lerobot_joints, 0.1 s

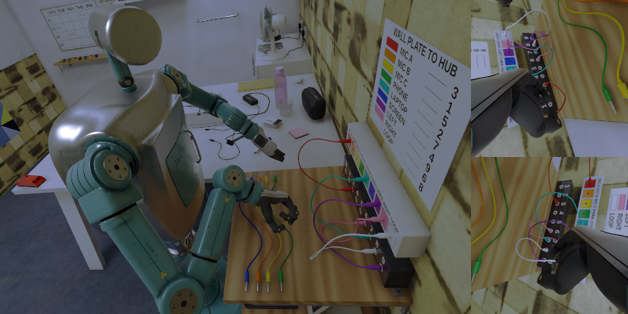R joints 30 30 -49 133 1 -97 -7, 429 -163 164, 39 -53 -75, 69 71 -14, 6, tips 18 32 106, 18 63 108, 7 43 74. L joints 28 45 -51 137 8 -81 -5, 417 194 142, 47 46 -75, -58 81 13, 8, tips 17 -31 107, 18 -64 108, 6 -43 74. Torso joints 355. Base. Camera 415 -629 778, -16 78 -60, 98 8 -15
{"right_j1.pos": 30.0, "right_j2.pos": 29.6, "right_j3.pos": -49.1, "right_j4.pos": 133.1, "right_j5.pos": 0.9, "right_j6.pos": -96.9, "right_j7.pos": -7.3, "right_grip.pos": 7, "right_thumb_x.pos": 17.7, "right_thumb_y.pos": 31.6, "right_thumb_z.pos": 105.8, "right_index_x.pos": 17.7, "right_index_y.pos": 62.9, "right_index_z.pos": 107.9, "right_middle_x.pos": 6.6, "right_middle_y.pos": 43.1, "right_middle_z.pos": 74.2, "left_j1.pos": 27.7, "left_j2.pos": 45.4, "left_j3.pos": -51.1, "left_j4.pos": 136.7, "left_j5.pos": 8.1, "left_j6.pos": -80.7, "left_j7.pos": -4.8, "left_grip.pos": 8, "left_thumb_x.pos": 17.0, "left_thumb_y.pos": -30.5, "left_thumb_z.pos": 106.9, "left_index_x.pos": 17.6, "left_index_y.pos": -63.8, "left_index_z.pos": 108.1, "left_middle_x.pos": 6.1, "left_middle_y.pos": -43.1, "left_middle_z.pos": 73.9, "t1.pos": 355.4, "forward.pos": 0.0, "left.pos": 0.0, "turn_left.pos": 0.0}

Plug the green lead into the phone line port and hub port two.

{"right_j1.pos": 26.4, "right_j2.pos": 27.6, "right_j3.pos": -50.0, "right_j4.pos": 131.0, "right_j5.pos": -8.9, "right_j6.pos": -103.1, "right_j7.pos": 0.2, "right_grip.pos": 7, "right_thumb_x.pos": 17.7, "right_thumb_y.pos": 31.5, "right_thumb_z.pos": 105.8, "right_index_x.pos": 17.6, "right_index_y.pos": 62.7, "right_index_z.pos": 107.9, "right_middle_x.pos": 6.6, "right_middle_y.pos": 43.2, "right_middle_z.pos": 74.4, "left_j1.pos": 24.8, "left_j2.pos": 37.3, "left_j3.pos": -53.3, "left_j4.pos": 132.4, "left_j5.pos": -4.8, "left_j6.pos": -91.9, "left_j7.pos": 3.2, "left_grip.pos": 8, "left_thumb_x.pos": 17.0, "left_thumb_y.pos": -30.6, "left_thumb_z.pos": 106.8, "left_index_x.pos": 17.1, "left_index_y.pos": -62.9, "left_index_z.pos": 107.8, "left_middle_x.pos": 6.0, "left_middle_y.pos": -43.3, "left_middle_z.pos": 74.2, "t1.pos": 355.4, "forward.pos": 0.0, "left.pos": 0.0, "turn_left.pos": 0.0}
